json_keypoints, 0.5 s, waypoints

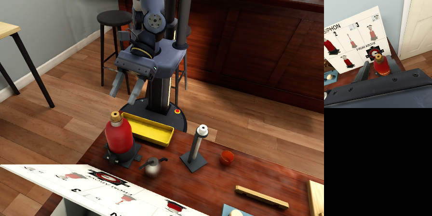R 559 163 231, 81 -8 -58, -9 -100 0, 50. Camera 893 398 590, -67 -23 -71, -36 93 4
{"arm": {"points": [461.7, 172.4, 301.2, 562.1, 198.2, 231.3, 555.5, 128.1, 231.4]}}

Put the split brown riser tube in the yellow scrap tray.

{"arm": {"points": [499.4, 168.6, 271.2, 599.2, 187.3, 201.4, 593.9, 131.4, 201.4]}}
